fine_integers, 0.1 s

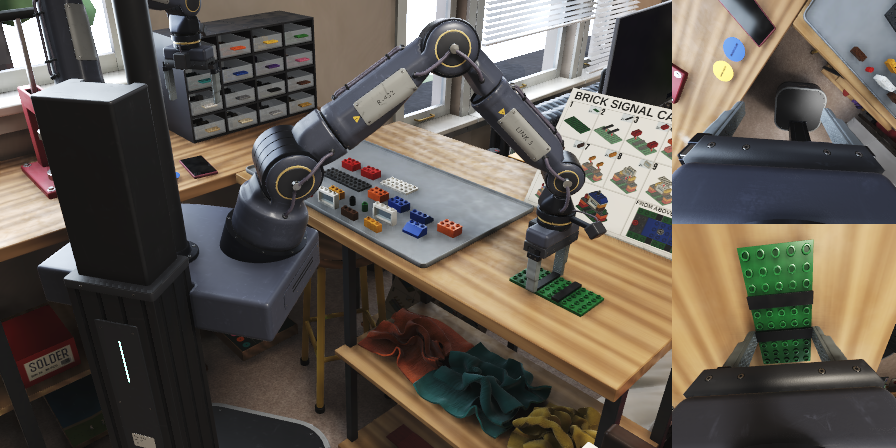R 217 -672 20, -1 0 -100, -83 56 0, 79. L 433 186 268, 0 0 -100, 0 -100 0, 110. Base. Camera -863 -586 700, 84 27 -48, 29 -96 -3
21749,-67208,1993,14654,-27718,-36,7894,43345,18598,26777,-31404,-3,45,11000,0,0,0

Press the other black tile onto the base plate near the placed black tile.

21760,-67193,1972,14649,-27717,-53,6910,43348,18538,26859,-31412,0,17,11000,4,-5,-1
